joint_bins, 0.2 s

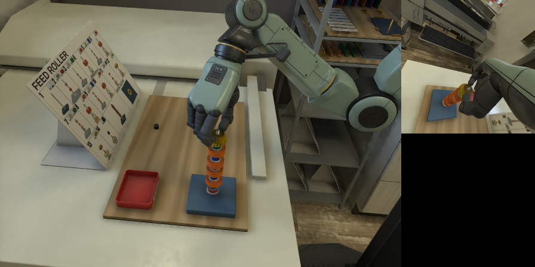R joints 14 18 109 36 -107 -51, 582 3 216, 0 0 -100, 59 81 0, 14, tips 23 32 129, 23 77 131, 8 52 90, -14 48 80. Torso joints 830. Base. Camera 660 532 663, -7 -77 -64, -100 6 3

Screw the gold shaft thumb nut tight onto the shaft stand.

125 120 141 113 140 155 0 128 130 127 128 127 127 128 127 125 128 128 125 128 128 128 128
